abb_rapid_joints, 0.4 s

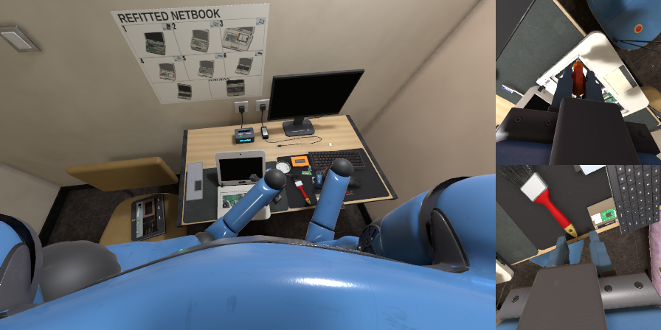R joints 28 -5 115 0 -110 -18, 358 -364 855, -1 1 -100, -18 -98 -1, 32. L joints -53 11 99 0 -110 -88, 328 -117 869, 0 0 -100, -62 78 0, 20. Torso joints 705. Base. Head -5 60. Camera 97 -6 1614, 49 -4 -87, -8 -100 0
T_ROB_R: MoveAbsJ [28.2,-5.0,115.0,0.2,-110.5,-17.5], vmax, fine, tool0;
T_ROB_R: g_MoveTo 32.4;
T_ROB_L: MoveAbsJ [-53.4,10.7,99.0,-0.2,-109.9,-88.3], vmax, fine, tool0;
T_ROB_L: g_MoveTo 19.6;
Set_torso [705.2];
Set_base [0.0,0.0,0.0];
Set_head [-4.6,60.2];

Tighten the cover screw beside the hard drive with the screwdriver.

T_ROB_L: MoveAbsJ [-53.4,10.7,99.2,-0.1,-110.0,-37.0], vmax, fine, tool0;
T_ROB_L: g_MoveTo 0.1;
